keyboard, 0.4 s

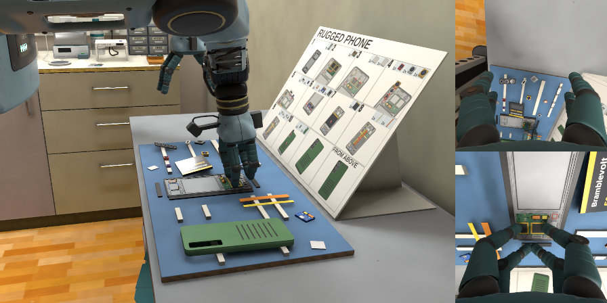R 32 349 771, 13 99 4, -26 0 96, 28, tips 19 -22 131, 19 23 131, -19 6 130, -19 -6 130. L -94 234 1054, 0 100 0, 91 0 41, 112, tips 19 66 131, 19 -66 131, -19 -66 131, -19 66 131. Base. Camera 384, 1 36 93, 100 -2 0

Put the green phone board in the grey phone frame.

R> z7 thumb 0 -13 3 index 0 18 4 middle 0 25 6 ring 0 -25 6
